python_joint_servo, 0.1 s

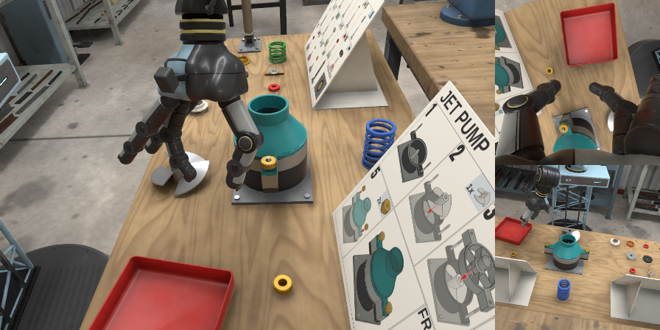R joints 38 32 28 106 -44 56 -134, 639 -269 188, -12 -33 -94, -87 49 -7, 52, tips 0 -43 176, 30 125 157, 0 32 178, -30 125 157. Torso joints 472. Base. Camera 686 -711 536, 2 78 -62, 99 -10 -9
arm.servo_j([0.657, 0.562, 0.488, 1.851, -0.761, 0.984, -2.342])
arm.gripper.move(0.052)
arm.move_thumb(0.000, -0.043, 0.176)
arm.move_index(0.030, 0.125, 0.157)
arm.move_middle(0.000, 0.032, 0.178)
arm.move_ring(-0.030, 0.125, 0.157)
torso.move(0.472)
base.move(0.000, 0.000, 0.000)

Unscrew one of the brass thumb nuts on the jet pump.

arm.servo_j([0.679, 0.590, 0.545, 1.773, -0.619, 0.986, -2.347])
arm.gripper.move(0.046)
arm.move_thumb(0.000, -0.038, 0.175)
arm.move_index(0.030, 0.124, 0.158)
arm.move_middle(0.000, 0.025, 0.176)
arm.move_ring(-0.030, 0.124, 0.158)
